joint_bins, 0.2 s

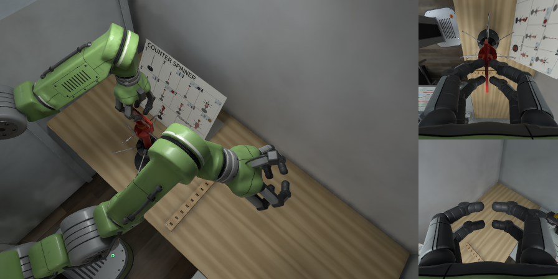R joints 30 11 87 47 123 113 -112, 549 -567 1401, 47 -67 -58, -82 -57 0, 11, tips 19 -14 130, 18 14 130, -18 14 131, -18 -14 131. L joints -33 56 37 23 116 155 -41, 579 -137 1224, -1 -2 -100, 99 -15 -1, 7, tips 19 9 145, 18 -14 146, -18 -13 147, -18 10 146. Torso joints 842. Base. Camera 306 -496 1938, 40 17 -90, 54 -84 8

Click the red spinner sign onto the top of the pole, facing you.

128 128 128 128 128 128 128 23 128 128 128 128 128 128 128 128 128 128 128 128 132 147 116 124 131 125 127 75 128 138 129 128 116 128 128 117 128 128 138 128 128 128 128 128
